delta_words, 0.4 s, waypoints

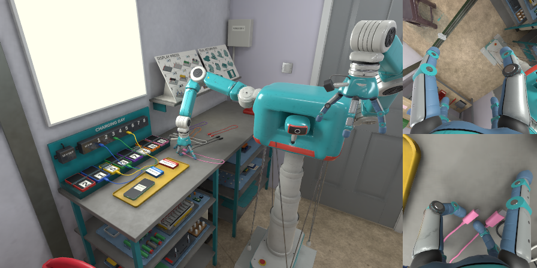R -114 742 1300, -1 100 1, 70 0 71, 21, tips 0 -17 111, 93 0 111, 0 17 111, -96 0 109. L 386 254 597, -1 100 0, -84 -1 55, 126, tips 0 73 123, 73 0 123, 0 -73 123, -73 0 123. Base. Camera 741, -1 42 91, 100 2 0

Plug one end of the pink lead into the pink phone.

R down 2 tipaway 0 close 11t500506500i504500496m500494500r499500499 L left 1 away 1 tipaway 0m500500500 B500500501
